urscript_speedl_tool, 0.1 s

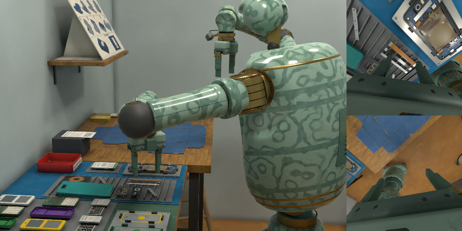R 204 255 1849, 0 100 0, 52 0 85, 110. L -81 508 1418, 0 100 0, 91 0 42, 64. Base. Camera 548, 0 23 97, 100 -1 0

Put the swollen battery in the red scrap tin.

speedl(in_tool([0.000, 0.000, 0.000, 0.00, 0.00, 0.00]), a=5) # right
rq_move(0) # right
speedl(in_tool([0.066, 0.075, -0.013, 0.00, -0.01, -1.12]), a=5) # left
rq_move(107) # left
set_base([0.000, 0.000, 0.00])
